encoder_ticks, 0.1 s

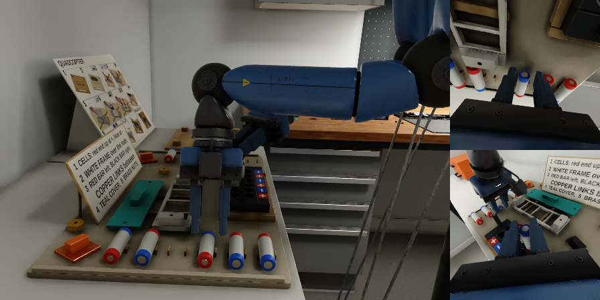R joints -10 -21 98 74 -39 94, 417 -18 109, 60 72 -34, 77 -64 0, 20. L joints -16 7 83 -20 -95 105, 462 183 36, 0 35 -94, -100 0 0, 33. Torso joints 828. Base. Camera 430 685 312, 2 -96 -29, -100 -3 3
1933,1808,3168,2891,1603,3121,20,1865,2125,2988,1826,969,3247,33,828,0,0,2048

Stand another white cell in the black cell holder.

1933,1816,3133,2922,1609,3081,0,1864,2128,2967,1827,987,3253,33,828,0,0,2048
